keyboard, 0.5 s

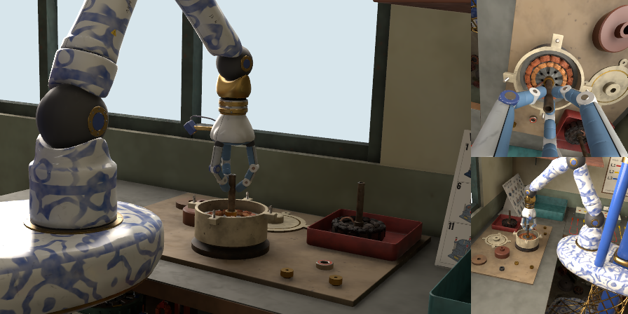R 0 327 1413, 0 100 0, 69 0 73, 13, tips 0 -14 145, 11 6 145, -14 9 146. Base. Camera 473, 1 19 98, 100 -3 0

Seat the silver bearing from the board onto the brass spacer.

> d2 r37 s2 e1 z35 thumb 0 -17 2 index 16 10 1 middle -15 8 1
